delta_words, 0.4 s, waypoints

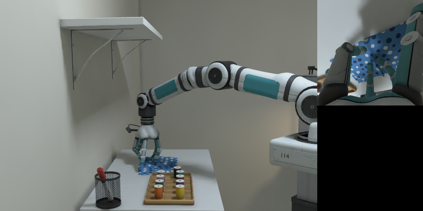R -53 425 1639, 0 100 0, 99 0 13, 38, tips 0 -28 146, 111 -36 131, 16 22 146, -16 22 146, -111 -36 131. Camera 1410, 0 12 99, 100 2 0

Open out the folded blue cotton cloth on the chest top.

R left 8 up 1 away 1 cw 11 open 2t500499500i502499498m501501500r500501500l497499497
